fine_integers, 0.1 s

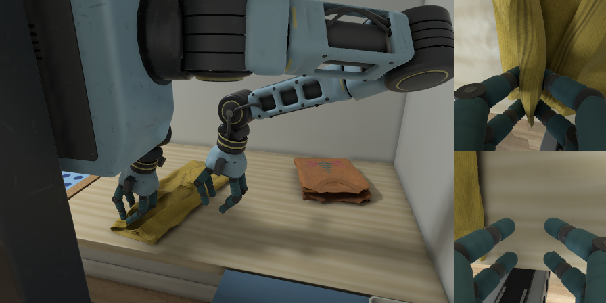R 283 -156 86, 2 24 -97, -11 -96 -24, 25, tips 18 -21 131, 19 21 131, -19 21 131, -19 -21 131. L 247 45 42, 3 34 -94, -10 -94 -34, 0, tips 18 8 132, 19 -8 133, -19 -8 133, -19 7 132. Base. Camera -328 -364 465, 89 27 -38, 28 -96 -2
28308,-15579,8566,-28909,1597,-162,2537,1842,-2105,13094,1857,2052,13110,-1857,2110,13082,-1857,-2058,13076,24711,4519,4164,-27946,1466,-232,0,1834,769,13151,1857,-813,13257,-1857,-838,13263,-1857,735,13240,0,0,0

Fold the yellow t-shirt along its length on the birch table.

28306,-15591,8562,-28905,1599,-164,2555,1843,-2096,13144,1857,2087,13119,-1857,2146,13091,-1857,-2151,13099,24642,4169,3434,-27614,1437,-246,0,1858,-2371,10998,1857,3681,9363,-1857,3555,9471,-1857,-3542,9459,6,-1,0
